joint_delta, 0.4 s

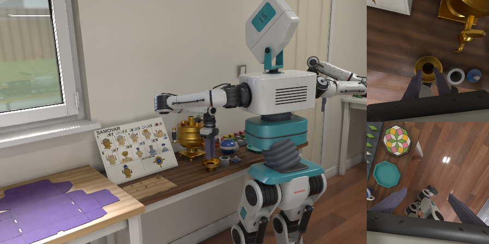R joints 137 100 -104 143 -67 115 -73, 221 -360 299, 0 0 -100, -85 -53 0, 128. L joints 80 62 -105 134 70 -76 -69, 303 230 83, 0 0 -100, 59 -81 0, 36. Torso joints 357. Base. Camera -1276 957 730, 91 -33 -25, -35 -93 -4

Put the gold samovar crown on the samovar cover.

L500500500500500500500540 B500500500
